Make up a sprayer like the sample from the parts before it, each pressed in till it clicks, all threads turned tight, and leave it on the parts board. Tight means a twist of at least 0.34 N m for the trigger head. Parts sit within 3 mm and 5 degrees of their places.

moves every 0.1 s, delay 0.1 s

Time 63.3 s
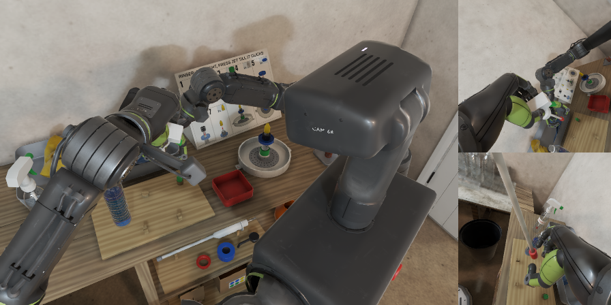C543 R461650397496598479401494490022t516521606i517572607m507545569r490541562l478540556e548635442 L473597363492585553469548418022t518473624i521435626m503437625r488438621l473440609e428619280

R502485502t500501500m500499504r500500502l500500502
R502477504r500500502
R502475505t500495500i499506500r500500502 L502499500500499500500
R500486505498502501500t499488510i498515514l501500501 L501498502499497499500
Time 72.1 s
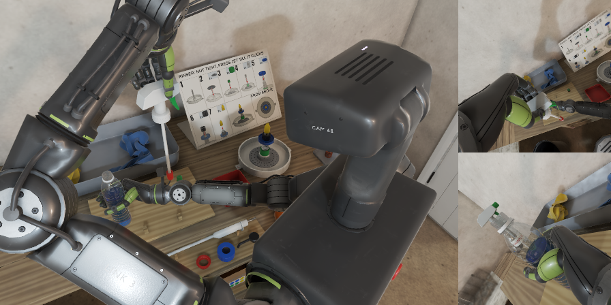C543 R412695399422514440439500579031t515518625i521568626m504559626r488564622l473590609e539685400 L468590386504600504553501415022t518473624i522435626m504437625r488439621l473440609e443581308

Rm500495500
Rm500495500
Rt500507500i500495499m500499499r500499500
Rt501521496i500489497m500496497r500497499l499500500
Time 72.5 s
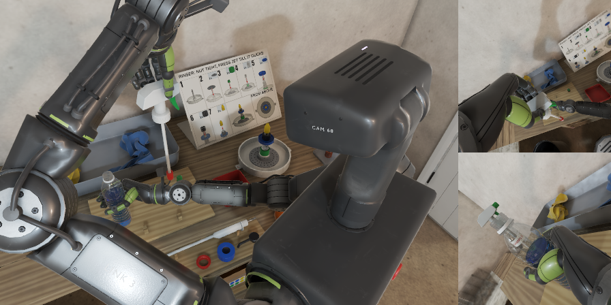C543 R412695399422514439439500579029t515517624i521567626m504554626r488564622l473590609e539685400 L468590386504600504553501415022t518473624i522435626m504437625r488439621l473440609e443581308

Rt503533491i500484494m501493495r500496499l500499500
Rt503532490i499484494m501491495r500496499
Rm501490496r500496499
Rt501523493r500495498
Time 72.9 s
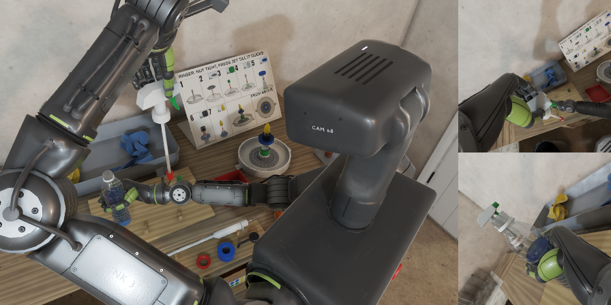C543 R412695399422514439439500579014t516527622i521560623m505553624r488562621l473587610e539685400 L468590386504600504553501415022t518473624i522435626m504437625r488439621l473440609e443581308

Rt501522494
Rm500491496
hold
hold
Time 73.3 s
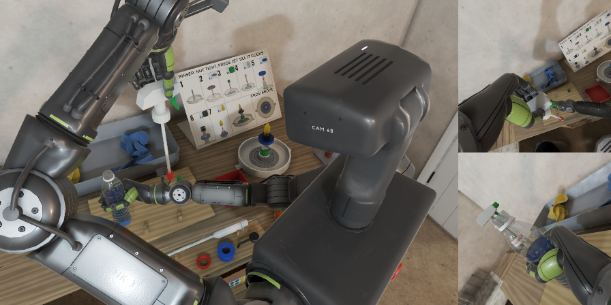C543 R412695399422514439439500579013t516528622i520560623m505552624r488561620l473587610e539685400 L468590386504600504553501415022t518473624i522435626m504437625r488439621l473440609e443581308

R502498500
hold
R502498501
hold
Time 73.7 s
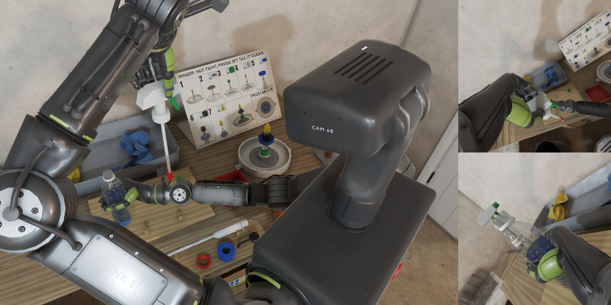C543 R412695399422514439439500579013t516528622i520560623m505552624r488560620l473587610e539685400 L468590386504600504553501415022t518473624i522435626m504437625r488439621l473440609e443581308

Rt500522494i500488498
hold
R501497499
R501494499i500486495m500492496l500503499
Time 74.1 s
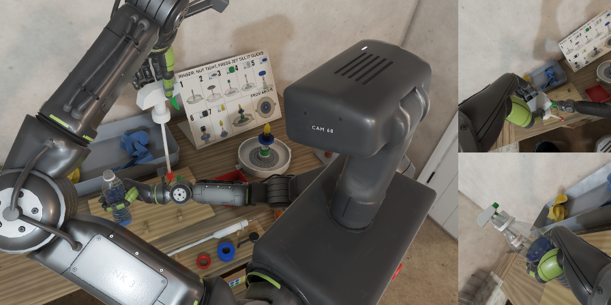C543 R412695399422514439439500579014t516527622i520561624m505552624r488560620l473587610e539685401 L468590386504600504553501415022t518473624i522435626m504437625r488439621l473440609e443581308

R502489498
R504485498
R509483496500499500500i500489497
R516482494e511510493
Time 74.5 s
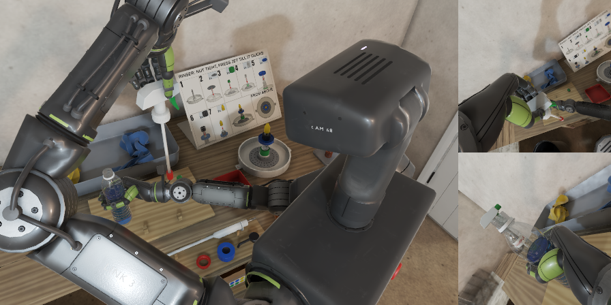C543 R413692399422514439439500579013t515527622i521559623m504551624r488560620l473587610e540687397 L468590386504600504553501415022t518473624i522435626m504437625r488439621l473440609e443581308

R523485491500499500500e518513493
R530490488500499500500
R535494486500498500500
R538496484
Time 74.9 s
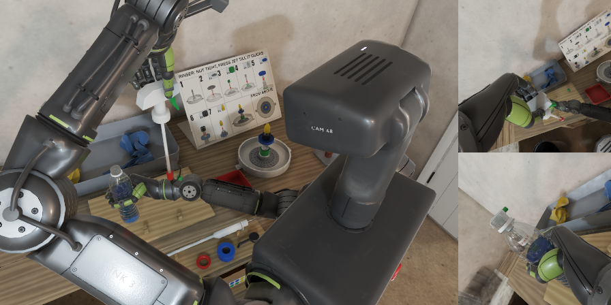C543 R422687395423514438438500578013t515527622i521560624m504551624r488560620l473588610e548694392 L468590386504600504553501415022t518473624i522435626m504437625r488439621l473440609e443581308

R539498483500498501500
R540500482500497501500
R538501483500497500500
R536502484500497500500
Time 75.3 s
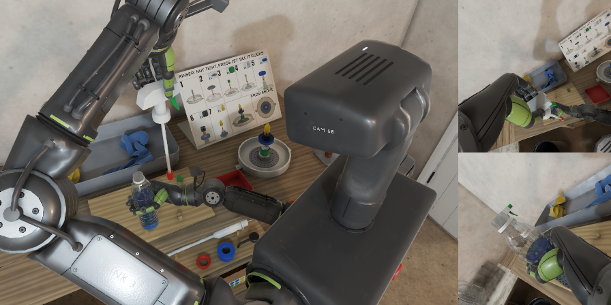C543 R438686388424514436436500577013t515527622i521560624m504551624r488560620l473588610e563700387 L468589386504600504553501415022t518473624i522435626m504437625r488439621l473440609e443581308

R533503485 L500500500
R531505485500498500500 L499502500
R526505488500498500500 L498504500
R521505490 L496506500
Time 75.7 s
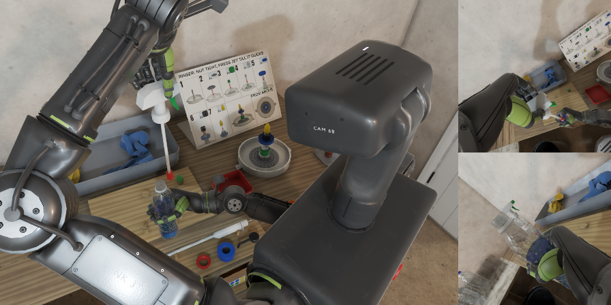C543 R453688382426514434434500575013t515527622i521560624m504551624r488560620l473588610e577702384 L468590386504600504553501415022t518473624i522435626m504437625r488439621l473440609e443582308

R516503493i499489497m500493497l500503499 L496506500
R511501495500499500500 L496505500
R506500497t502524494l500501500 L498503500
hold
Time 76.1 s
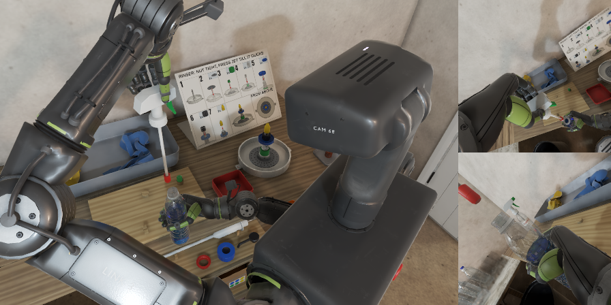C543 R460690379427514433433500574014t515527622i521560624m504552624r488560620l473589609e584702383 L466593386504600504553501415022t518473624i522435626m504437625r488439621l473440609e441584307

hold
hold
hold
hold
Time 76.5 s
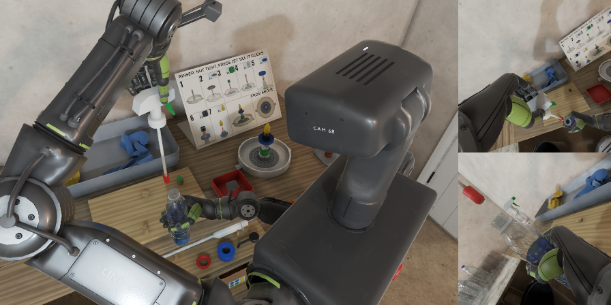C543 R460690379427514433432500574014t514527622i521560624m504552624r488560620l472589609e585702383 L466593386504600504553501415022t518473624i522435626m504437625r488439621l473440609e441584307

R500499499 L502499499
Lt502469488r500504499
hold
R501499500
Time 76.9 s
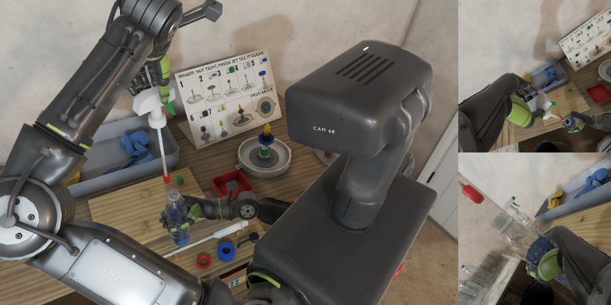C543 R460691379427514433432500573014t514527622i521560624m504552624r488560620l472589609e584702383 L466593386504600504553501415022t519473624i522435626m504437625r488439621l473440609e441584307

hold
R501498500
R500496500
R498493501
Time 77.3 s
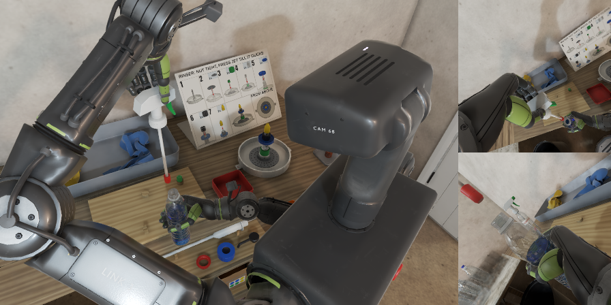C543 R460691379427514433432500573014t514527622i521560624m504552624r488560620l472589609e585702383 L466593386504600504553501415022t519473624i522435626m504437625r488439621l473440609e441584307

R496489502
R495485502
R496485502e492500505
R498486501t504525493r501496499e494499508
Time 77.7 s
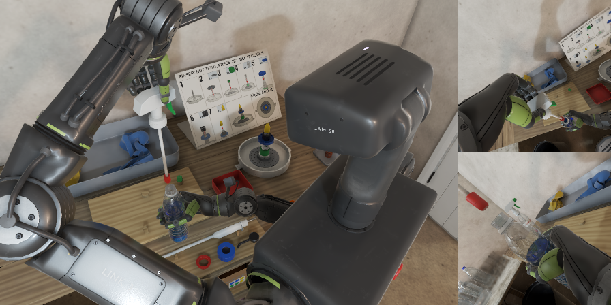C543 R458687380427514433432500574014t514527622i521560624m504552624r488560620l472589609e582702383 L466593386504600504553501415022t519473624i522435626m504437625r488439621l473440609e441584307

R500487500e496499507 L502498499
R501487499e497499505
R501490499e498499506
R501493500
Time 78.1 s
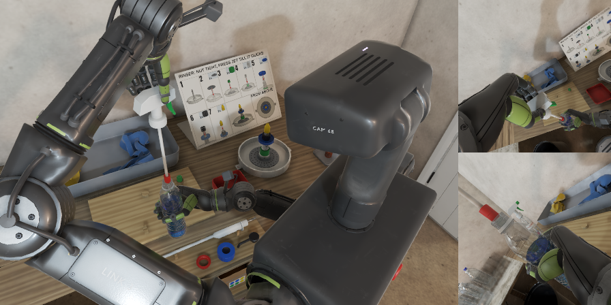C543 R458682380427514433432500574014t515527622i521560624m504552624r488560620l472589609e580702386 L466593386504600504553501415022t519473624i522435626m504437625r488439621l473440609e441584307

Lt500469488r501505498
hold
hold
R501499499 L501504500499498500500
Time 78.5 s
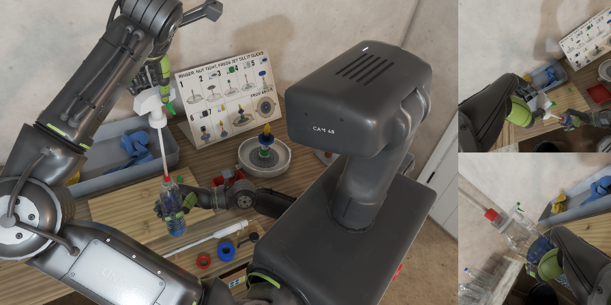C543 R458680380427514433432500574014t515527622i521560624m504552624r488560620l472589609e579702387 L466593386504600504553501415022t519473624i522435626m504437625r488439621l473440609e441584307

R501501499 L501511500499495500500
R501503499 L501521500500489500500
R502505499 L500528500500484500500
R502506499 L499531501500480500500e501500502
